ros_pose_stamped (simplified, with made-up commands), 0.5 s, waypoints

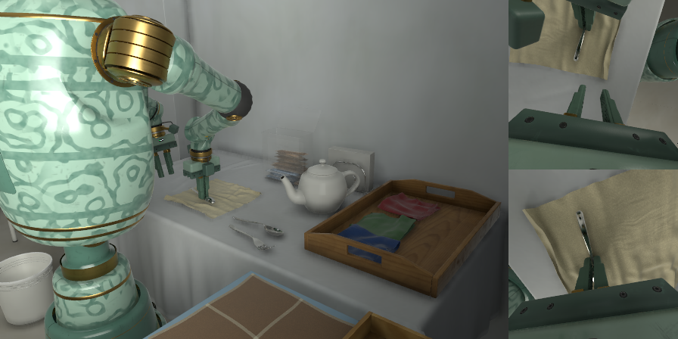R 423 89 19, 0 5 -100, 100 -6 0, 5. L 379 221 79, 1 -25 -97, -100 0 -1, 28. Base. Camera -332 -884 495, 68 66 -31, 69 -72 -5
right_pose: {position: {x: 0.4231, y: 0.0886, z: 0.0186}, orientation: {x: -0.729, y: -0.684, z: -0.016, w: 0.018}}
right_gripper: {position: 0.0050}
left_pose: {position: {x: 0.3793, y: 0.2214, z: 0.0793}, orientation: {x: 0.703, y: -0.700, z: 0.091, w: 0.084}}
left_gripper: {position: 0.0284}
base: {forward: 0.0000, left: 0.0000, turn_left: 0.000}

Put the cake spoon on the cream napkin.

right_pose: {position: {x: 0.4230, y: 0.0888, z: 0.0161}, orientation: {x: -0.730, y: -0.684, z: -0.013, w: 0.015}}
right_gripper: {position: 0.0054}
left_pose: {position: {x: 0.3793, y: 0.2211, z: 0.0794}, orientation: {x: 0.703, y: -0.700, z: 0.091, w: 0.084}}
